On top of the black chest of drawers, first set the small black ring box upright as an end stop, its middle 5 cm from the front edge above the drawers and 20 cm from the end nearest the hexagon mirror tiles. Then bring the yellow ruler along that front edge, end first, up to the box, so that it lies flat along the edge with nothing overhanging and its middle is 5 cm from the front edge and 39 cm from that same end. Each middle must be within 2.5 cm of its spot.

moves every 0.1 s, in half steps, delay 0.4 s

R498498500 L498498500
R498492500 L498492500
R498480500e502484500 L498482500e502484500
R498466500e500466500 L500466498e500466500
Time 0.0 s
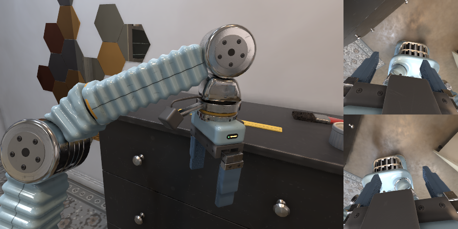C519 R551559228500600500531500405094e494541189 L519559324500600500531500405094e450541321

R498452500e500454500 L498450498e502454500
R498440500e506454506 L498440500e508454498
R500440498e506456506 L498442500e508456498
R500446500e502454506 L498446500e506456498
R498452500e500454500 L498452500e502454500
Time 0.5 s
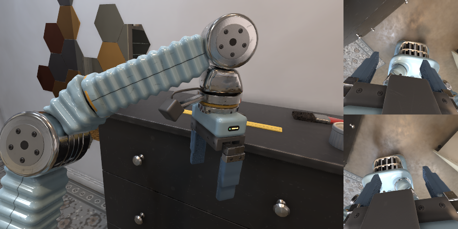C519 R551553228500600500531500405094e494535190 L519553324500600500531500405094e451535321

R498454500e502454498 L498452500e500454500
R498452498e500454500 L498452500e502454500
R498452498e500454500 L498452500e500454500
R498454500e500454498 L500456500e500454500
R498464500e496454492 L500464498e494452502
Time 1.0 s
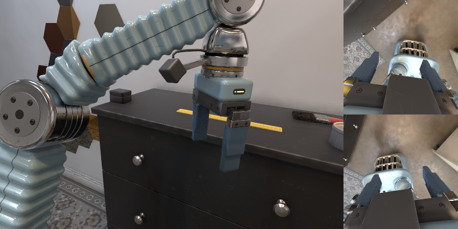C519 R551540228500600500531500405094e495524190 L519541324500600500531500405094e451524320

R498478500e496468494 L498478498e494468502
hold
hold
hold
hold
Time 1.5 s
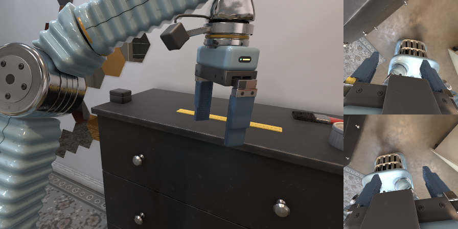C519 R551531228500600500531500405094e494513189 L519532324500600500531500405094e450513321

L489496514502496500500
L477498529502494500500
L459500554504488498500
L447500572506484498500
L438500585508480500500
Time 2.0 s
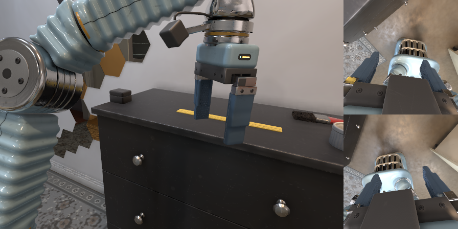C519 R551531228500600500531500405094e494513189 L519532325500600500532500405094e450513321

L434502591508478500500
L432502591508478498500
L430502593510478498500
L432500593510478498500
L434500593510478498500
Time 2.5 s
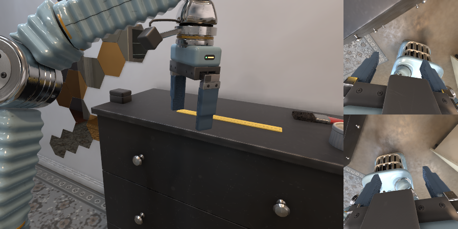C519 R551531228500600500531500405094e494513189 L506533343500600505545505411094e438512324

L434500591508480498500
L432502591508480498500
L434502591510478496500
L432502593510478496500
L434500591510480496500
